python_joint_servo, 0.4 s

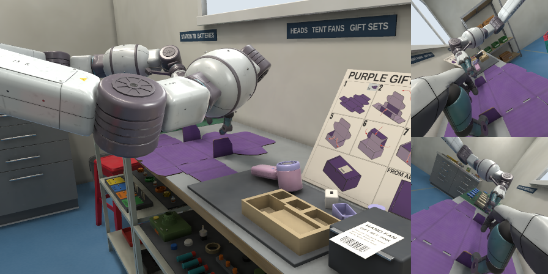R joints 97 35 -62 73 111 -71 -63, 834 -95 94, 0 23 -97, 1 97 23, 39, tips 22 17 143, 22 98 145, 8 55 93. L joints 102 38 -71 72 121 -68 -68, 836 110 100, 0 -26 -97, 0 97 -26, 39, tips 23 -17 144, 22 -98 145, 8 -54 93. Torso joints 392. Base. Camera 283 -1086 368, 44 86 -26, 88 -47 -6
right.servo_j([1.688, 0.615, -1.078, 1.277, 1.934, -1.235, -1.095])
right.gripper.move(0.039)
right.move_thumb(0.022, 0.017, 0.143)
right.move_index(0.022, 0.098, 0.145)
right.move_middle(0.008, 0.055, 0.093)
left.servo_j([1.780, 0.661, -1.241, 1.252, 2.112, -1.179, -1.186])
left.gripper.move(0.039)
left.move_thumb(0.023, -0.017, 0.144)
left.move_index(0.022, -0.098, 0.145)
left.move_middle(0.008, -0.054, 0.093)
torso.move(0.392)
base.move(0.000, 0.000, 0.000)

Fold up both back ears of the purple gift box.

right.servo_j([1.680, 0.592, -1.182, 1.284, 1.806, -1.198, -1.056])
right.move_index(0.023, 0.098, 0.144)
left.servo_j([1.783, 0.659, -1.241, 1.251, 2.112, -1.181, -1.184])
left.move_thumb(0.023, -0.017, 0.143)
left.move_index(0.022, -0.099, 0.145)
left.move_middle(0.008, -0.054, 0.094)
